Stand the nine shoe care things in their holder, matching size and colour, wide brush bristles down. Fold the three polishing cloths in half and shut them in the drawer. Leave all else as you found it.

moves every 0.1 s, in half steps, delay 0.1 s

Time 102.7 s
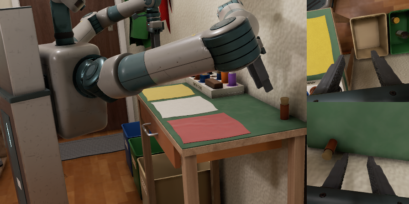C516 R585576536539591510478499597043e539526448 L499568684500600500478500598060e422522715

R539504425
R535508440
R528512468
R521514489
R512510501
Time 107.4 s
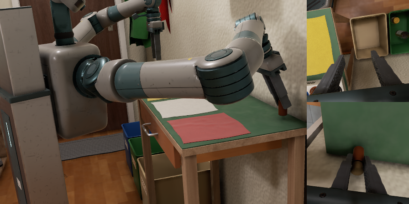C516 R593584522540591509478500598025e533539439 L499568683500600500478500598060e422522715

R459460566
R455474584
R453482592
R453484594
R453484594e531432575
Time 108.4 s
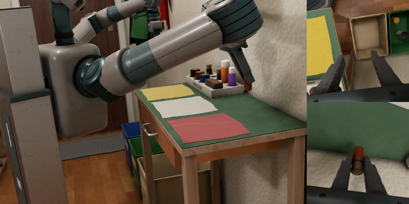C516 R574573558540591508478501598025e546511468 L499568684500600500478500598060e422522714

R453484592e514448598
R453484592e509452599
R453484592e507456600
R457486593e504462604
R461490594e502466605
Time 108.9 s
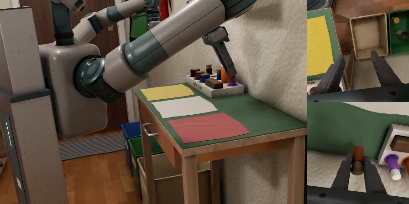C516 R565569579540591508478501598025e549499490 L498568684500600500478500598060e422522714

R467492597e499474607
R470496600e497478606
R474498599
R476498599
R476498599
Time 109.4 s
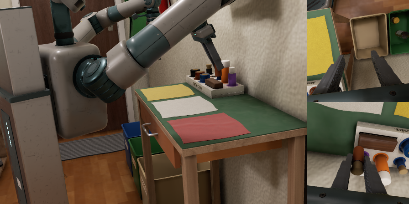C516 R558568601540591508478501598025e548492514 L498568684500600500478500598060e422522714

R474498599
R474498599e482498601
R476498599e478500600
R476498599e474504599
R476498599e473510596
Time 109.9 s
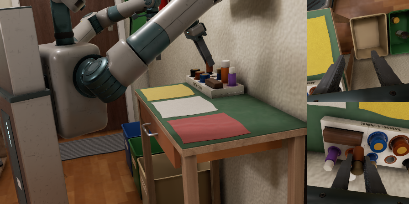C516 R553568624540591508478501598025e545491538 L498568684500600500478500598060e422521715

R476500599e471514596
R482498594
R504500579
R532504563
R560510543
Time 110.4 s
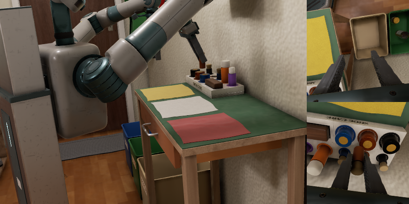C516 R549568647540591508478501598025e539493559 L498568684500600500478500598060e422522714

R574518526
R560532514
R536546504502500499500
R514546501
R502536499
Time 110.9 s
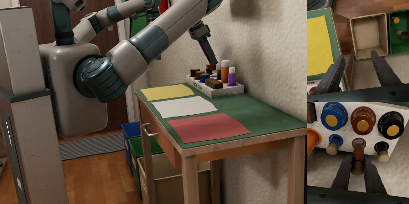C516 R562574653540591508478501598025e542501563 L498568684500600500478500598060e422522715

R499520498
hold
hold
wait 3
R501498496
R501498494
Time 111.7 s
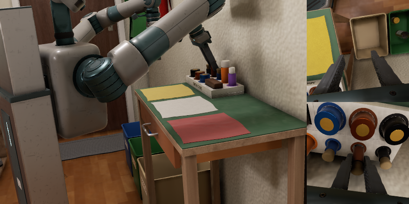C516 R562579653540591509478500598025e543504564 L498568684500600499478500598060e422522715

hold
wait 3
R500500498
R500502498
R499504498
R499506498e499502506
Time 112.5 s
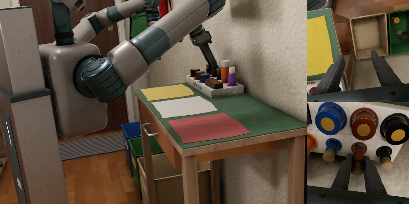C516 R563580653540591509478500598025e543504564 L498568684500600500478500598060e422522715

R499510498
R499510498
R499512498
R499510498
R499510498
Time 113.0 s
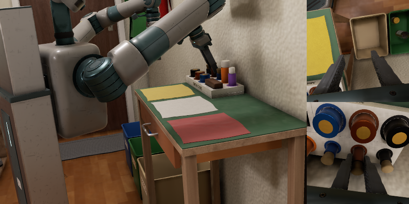C516 R562582653540591509478500598025e543504564 L498568684500600500478500598060e422521715

R499510498
R500512498
R500512498
R499512498
R499510498
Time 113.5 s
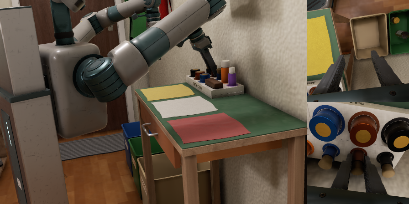C516 R563585653540591509478500598025e544506564 L498568684500600499478500598060e422521715

R499506498
hold
R500498498
hold
hold
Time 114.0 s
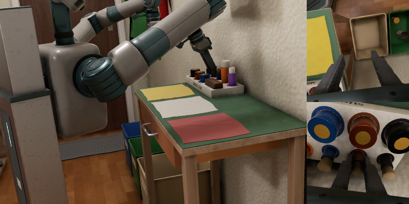C516 R563586653540591509478500598025e544506565 L498568684500600500478500598060e422521715

hold
hold
hold
R499498498500500500515
hold
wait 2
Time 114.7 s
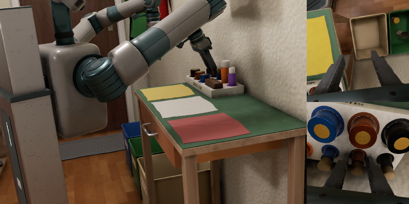C516 R562586653540591509478500598040e544506565 L498568684500600500478500598060e422521715

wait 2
R493482494
R485464492
R472442489
R457434483
R437446472
R421466459500500502500
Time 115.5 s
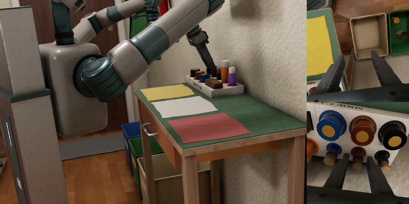C516 R558578652540591509478500598040e542501563 L498568684500600499478500598060e422521715

R419482444499508506500
R426488431499518512500e497472470
R434494423498526518500e502478466
R441496418497530520500e507484461
R448498418497532522500e512490458
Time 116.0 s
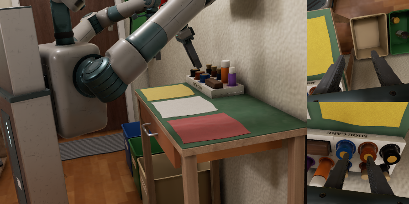C516 R541573640536593506486499599040e540493556 L498568684500600499478501598060e422521715

R453498423499532520500
R468498437500534518500
R483500449503534515500
R493502459504536511500
R499502463504536509500
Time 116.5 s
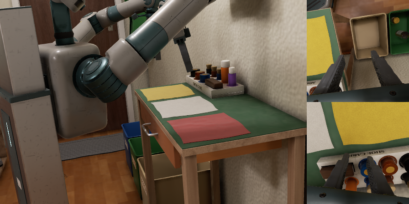C516 R532573625522597499512498599040e543491546 L498568684500600499478500598060e422522715

R498502465504536509500
R498502465504536509500
R498502465504536509500e507498471
R500502465504536509500
R500500465504536509500
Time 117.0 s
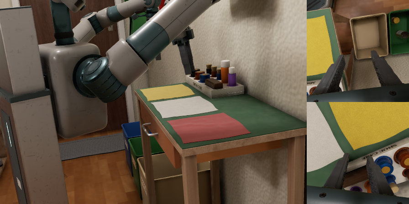C516 R532574617515599497539497592040e545491539 L498568684500600499478500598060e422522715

R498502465504536509500
R498502467504536507500
R498502467504536507500
R500500467504536509500
R500502467504536509500
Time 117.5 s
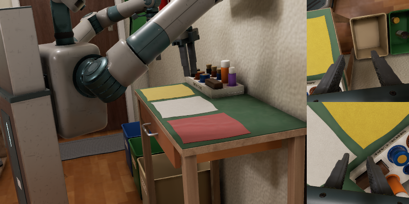C516 R531574610507600497564497577040e546490531 L498568684500600499478500598060e422522715

R501502469504534507500e505500464
R498502473504530507500e504498468
R499500479503522505500
R499498485501514504500
R498498491501508502500
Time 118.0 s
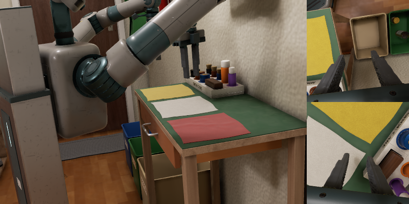C516 R531575604501600500581499559040e547490522 L498568684500600500478500598060e422521715

hold
hold
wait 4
R498500500
hold
hold
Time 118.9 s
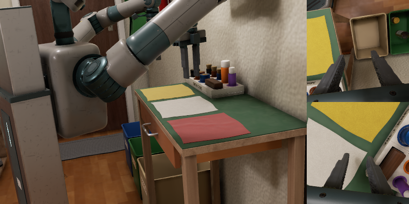C516 R531575603500600500583500556040e547490521 L498568684500600500478500598060e422521715

hold
E498500
E484498
E458495
E425491
E394487
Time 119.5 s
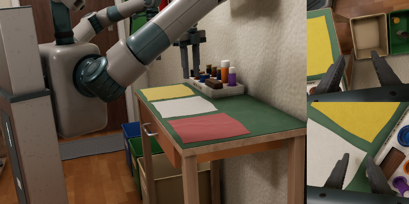C516 R531575603500600500583500556040e547490521 L498568684500600500478500598060e422521715

E371484
E358482
E358482
E371484
E395487
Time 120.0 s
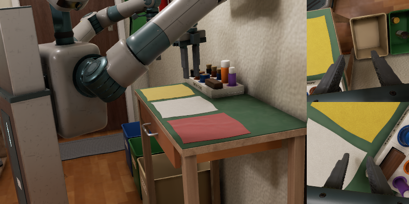C516 R531575603500600500583500556040e547490521 L498568684500600500478500598060e422521715

E427491
hold
hold
hold
hold
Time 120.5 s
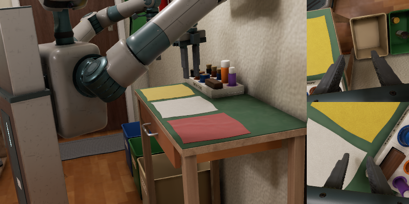C516 R531575603500600500583500556040e547490521 L498568684500600500478500598060e422521715

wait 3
E503500
E514500
E533500
E555500
E577500
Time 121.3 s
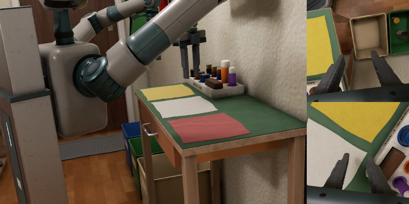C516 R531575603500600500583500556040e547490521 L498568684500600500478500598060e422521715

E599500
E619500
E637500
E652500
E664500
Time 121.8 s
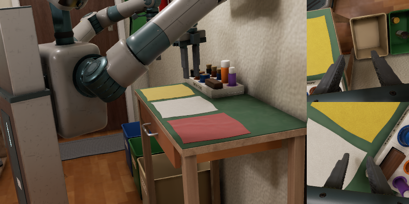C516 R531575603500600500583500556040e547490521 L498568684500600500478500598060e422521715

E673500
E680500
E683500
E682500
E678500
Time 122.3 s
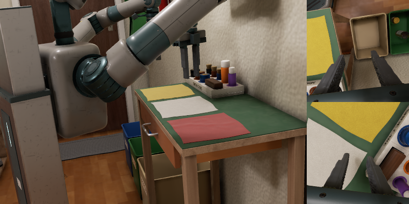C516 R531575603500600500583500556040e547490521 L498568684500600500478500598060e422521715

E671500
E660500
E647500
E631500
E612500
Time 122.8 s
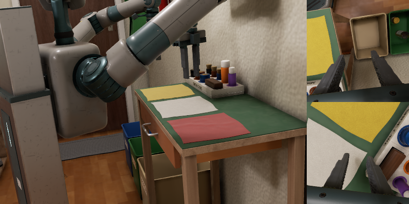C516 R531575603500600500583500556040e547490521 L498568684500600500478500598060e422521715

E591500
E569500
E545500
hold
hold
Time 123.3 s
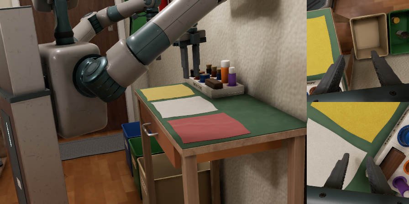C516 R531575603500600500583500556040e547490521 L498568684500600500478500598060e422521715

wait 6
R499500497
hold
Re503498506 Le503498502
hold
Re507490509 Le502492504
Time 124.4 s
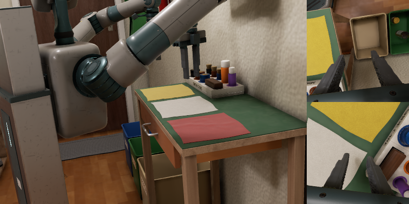C516 R531575603500600500583500556040e548490521 L498568684500600500478500598060e422521715

Re507490509 Le502492504
Re508486510 L499500497e502488504
Re508488510 Le501490505
Re510486511 Le500488504
Re509484512 Le500486504
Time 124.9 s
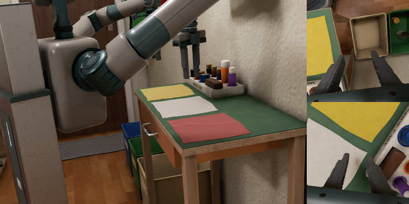C516 R531575603500600500583500556040e549487522 L498568684500600500478500598060e422519715

Re509482512 Le501484505
Re511482513 Le501484505
R499500497500500500500e513480514 Le501482505
Re513480514 Le501480505
Re512478516 Le501480505
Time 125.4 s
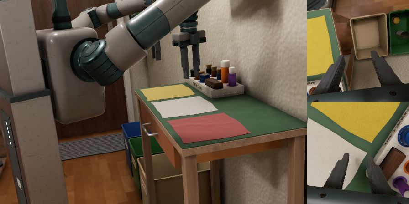C516 R531575603500600500583500556040e551482524 L498568684500600500478500598060e422515717

Re512478516 L498500499e501478505
Re513476517 Le501478505
Re513476517 Le501476505
Re512476519 Le502476504
Re512478519 Le502476504
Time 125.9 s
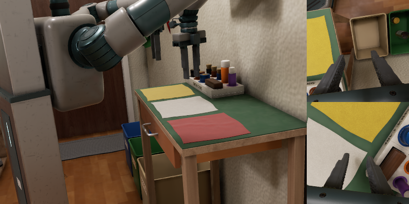C516 R531575603500600500583500556040e553476527 L498568684500600500478500598060e421509718

Re512478519 Le502476504
Re512478519 Le502476504
R498498499e512478519 Le503476502
Re511478520 Le503476502
Re511480520 Le503476502
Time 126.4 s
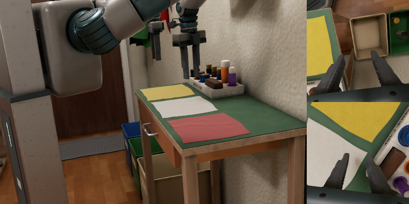C516 R531576603500600500583500556040e556470531 L498568684500600500478500598060e421503719

Re509480519 Le503476502
Re510482518 Le504478500
Re510482518 Le504476500
Re509482519 Le504476500
Re509482519 L499496497e504476500
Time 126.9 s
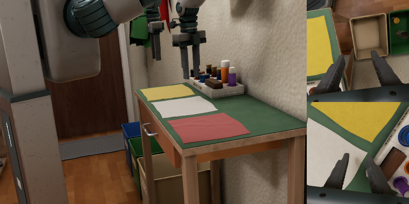C516 R531576603500600500583500556040e558465535 L498568684500600500478500598060e421498719

Re508484518 Le504476500
Re509486517 Le505476499
Re509486517 Le505476499
Re508484518 Le505476499
R498498496e506484517 Le505474499
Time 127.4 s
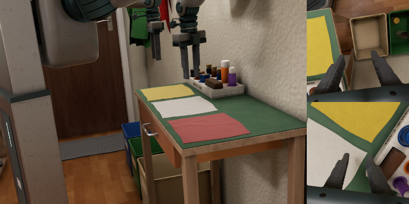C516 R531575603500600500583500556040e560460539 L498568684500600499478500598060e422492719

Re506486517 Le506476497
Re505488515 Le506478497
Re504490514 Le505482499
Re503492511 Le504484498
Re503492511 L502498501e504486498
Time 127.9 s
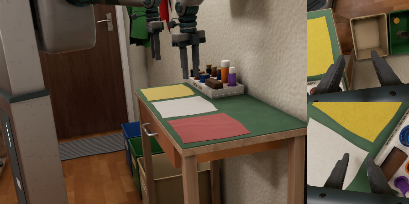C516 R531575602500600500583500556040e561457542 L498568683500600500478500598060e423486719

Le504488498
Re502492508 Le504488498
hold
R502498504e500494507 Le503490499
hold
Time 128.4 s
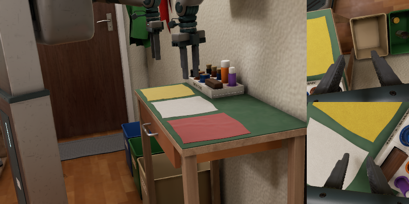C516 R531575602500600500583500556040e562455544 L498567683500600500478500598060e423483719

hold
Re501496503 Le501496498
R502498504
hold
hold
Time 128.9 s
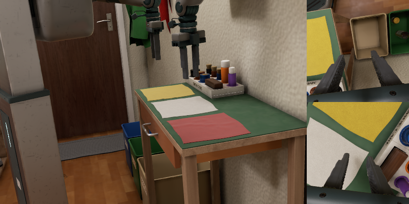C516 R531575602500600500583500556040e562455545 L498567683500600500478500598060e423482718

hold
hold
B495502500
B486505500
B479508500
B482507500
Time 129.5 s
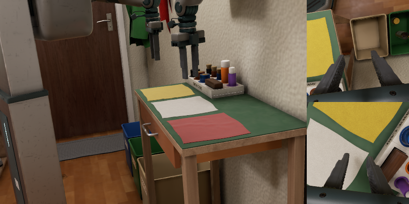C516 R529575602500600500583500556040e559454544 L496568683500600500478500598060e421482718

B490503496
B489501485
B480501469
B469503453
B461505443
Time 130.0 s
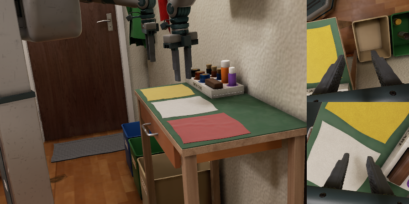C516 R523576594499600499586501552040e550454534 L494569677500600499483501598060e419482714

B455506436
B454507434
B456507437
B462506444
B471504455
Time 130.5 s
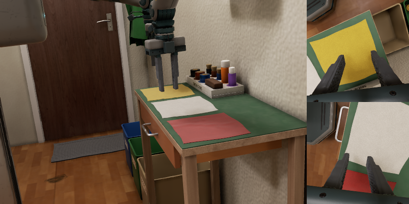C516 R505575555500600500595500530040e519454492 L496567642500600500506500600060e434482697

B481502470
B492501487
hold
hold
hold
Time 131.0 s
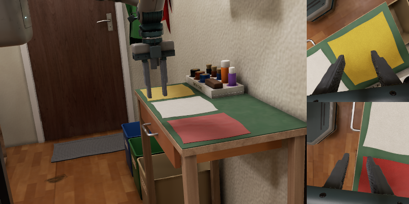C516 R497575542500600500598500521040e504454477 L497568629500600500516500599060e440482690

hold
hold
hold
hold
hold
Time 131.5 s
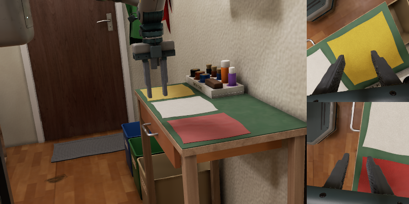C516 R497575542500600500598500521040e504454477 L497568630500600500516500599060e440482690

E495500
E478500
E451500
E419500
E390500
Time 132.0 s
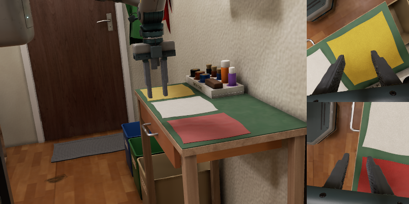C516 R498575542500600500598500521040e504454477 L497568630500600500516500599060e440482690

E367500
E351500
E343500
E345500
E355500
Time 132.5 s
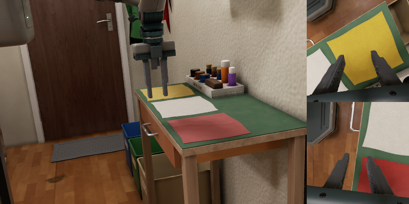C516 R498575542500600500598500521040e504454477 L497568630500600500516500599060e440482690

E374500
E401500
E433500
hold
hold
